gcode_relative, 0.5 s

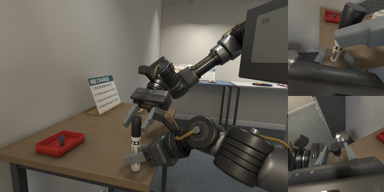R 580 83 133, 50 65 -57, 79 -61 0, 48. L 578 81 44, 69 -53 -50, -61 -80 0, 52. Base. Camera 610 534 300, -11 -98 -19, -99 10 3

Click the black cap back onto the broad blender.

T1 G91 G1 X-40.0 Y-50.2 Z51.5
T2 G91 G1 X-53.5 Y41.1 Z45.4
